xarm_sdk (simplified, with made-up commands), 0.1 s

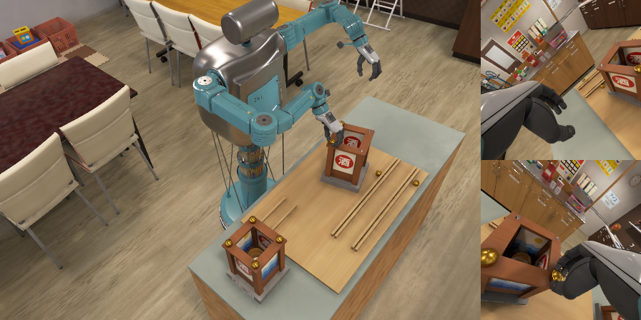R 459 23 1054, -1 1 -100, 99 -15 -1, 17, tips 15 32 123, 24 65 125, 6 63 124. L 401 361 1154, 0 -1 -100, -100 0 0, 35, tips 15 -22 124, 24 -72 125, 6 -71 125. Base. Camera 986 -939 2101, -52 45 -73, 73 68 -10
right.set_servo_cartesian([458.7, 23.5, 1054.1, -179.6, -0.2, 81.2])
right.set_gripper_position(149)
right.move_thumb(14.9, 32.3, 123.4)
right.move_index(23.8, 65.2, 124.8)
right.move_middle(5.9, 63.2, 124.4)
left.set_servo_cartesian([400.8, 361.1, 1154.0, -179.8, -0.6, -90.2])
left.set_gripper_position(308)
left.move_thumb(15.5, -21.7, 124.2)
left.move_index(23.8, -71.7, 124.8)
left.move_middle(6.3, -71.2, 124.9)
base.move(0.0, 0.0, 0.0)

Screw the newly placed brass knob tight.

right.set_servo_cartesian([459.6, 24.1, 1054.3, -179.7, 0.3, 53.3])
right.set_gripper_position(16)
right.move_thumb(17.1, 45.5, 119.1)
right.move_index(22.6, 57.8, 122.8)
right.move_middle(5.7, 57.3, 122.3)
left.set_servo_cartesian([400.8, 360.9, 1154.3, -179.8, -0.6, -90.2])
left.set_gripper_position(306)
left.move_thumb(15.5, -21.1, 124.1)
left.move_index(23.8, -71.6, 124.8)
left.move_middle(6.3, -71.6, 125.0)
base.move(0.0, -0.1, 0.0)
